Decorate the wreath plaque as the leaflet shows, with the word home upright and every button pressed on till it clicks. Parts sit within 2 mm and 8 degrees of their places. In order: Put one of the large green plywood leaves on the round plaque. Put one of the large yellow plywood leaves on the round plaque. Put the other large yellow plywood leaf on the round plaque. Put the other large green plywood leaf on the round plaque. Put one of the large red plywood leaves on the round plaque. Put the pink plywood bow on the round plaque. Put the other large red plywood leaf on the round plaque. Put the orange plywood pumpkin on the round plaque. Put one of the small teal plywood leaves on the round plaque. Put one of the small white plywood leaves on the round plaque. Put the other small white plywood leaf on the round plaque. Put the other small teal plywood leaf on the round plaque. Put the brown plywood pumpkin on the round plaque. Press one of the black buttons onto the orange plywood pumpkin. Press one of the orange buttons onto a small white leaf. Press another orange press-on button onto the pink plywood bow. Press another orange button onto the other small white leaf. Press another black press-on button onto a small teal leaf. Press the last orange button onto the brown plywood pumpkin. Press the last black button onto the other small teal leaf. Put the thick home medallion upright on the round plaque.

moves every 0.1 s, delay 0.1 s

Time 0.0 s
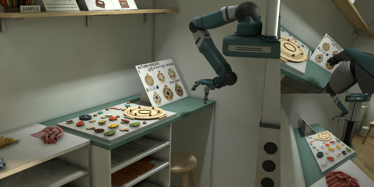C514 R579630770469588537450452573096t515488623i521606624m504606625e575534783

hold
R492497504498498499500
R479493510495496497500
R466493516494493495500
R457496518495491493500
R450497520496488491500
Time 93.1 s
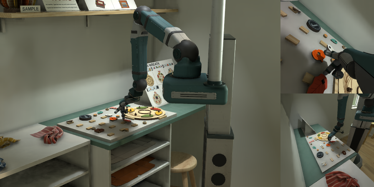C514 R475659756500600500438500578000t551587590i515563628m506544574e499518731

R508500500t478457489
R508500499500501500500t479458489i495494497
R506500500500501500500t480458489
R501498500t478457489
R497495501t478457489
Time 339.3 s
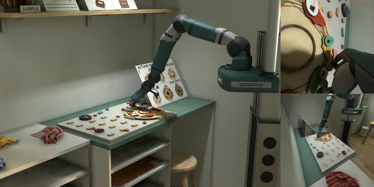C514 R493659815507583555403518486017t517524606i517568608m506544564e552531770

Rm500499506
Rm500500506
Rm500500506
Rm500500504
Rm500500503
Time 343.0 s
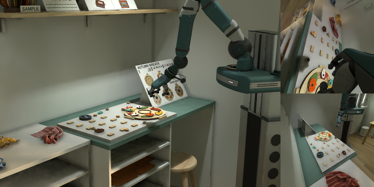C514 R519628749495591541404507473024t516520606i516574608m506544574e568491735

B500500575
B500500569
B500500561
B500500552
R500500501 B500500541
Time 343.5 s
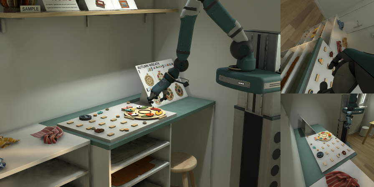C514 R517628719485591539414507450024t516520606i516574608m506544574e567491717

B500500529
B500500517
R499500501 B504500506
B515500500
B530500498
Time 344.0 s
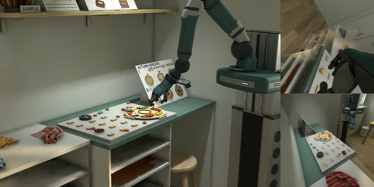C514 R516628711482591538418507444024t516520606i516574608m506544574e568491711

R498501498 B542500499
B545500499
B537500499
B522500499
B507500497
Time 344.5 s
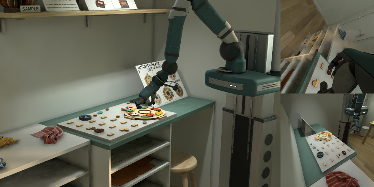C514 R501628700483591538417508444024t516520606i516574608m506544574e553491700

B500500488
B499500476
R499500500 B500500463
B500500452
R500500501 B500500441
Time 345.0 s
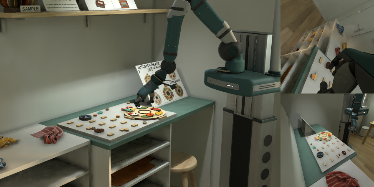C514 R499628708486591539413507451024t516520606i516574608m506544574e551490703

B500500433
R500500501 B500500427
B500500423
B500500420
B500500419
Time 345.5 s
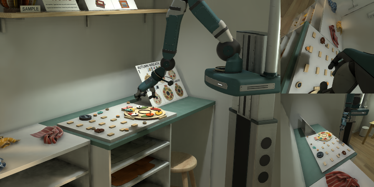C514 R503628739496591542404507475024t516520606i516574608m506544574e551490720

B500500420
R500500500500500500500 B500500423
B500500429
B500500436
B500500445
